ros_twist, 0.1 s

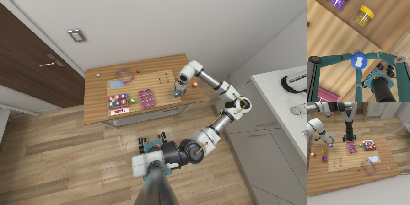R 488 -295 81, 2 0 -100, -100 -9 -2, 36, tips 0 -24 199, 21 12 199, -21 12 199. Base. Camera 146 -22 897, 35 -7 -93, -21 -98 -1

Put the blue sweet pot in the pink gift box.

twist: {linear: {x: -0.012, y: 0.229, z: 0.059}, angular: {x: 0.05, y: -0.22, z: -0.34}}
gripper: {position: 0.021}
thumb: {thumb_x: 0.000, thumb_y: 0.000, thumb_z: 0.000}
index: {index_x: 0.000, index_y: 0.000, index_z: 0.000}
middle: {middle_x: 0.000, middle_y: 0.000, middle_z: 0.000}
cmd_vel: {linear: {x: 0.000, y: 0.000}, angular: {z: 0.00}}
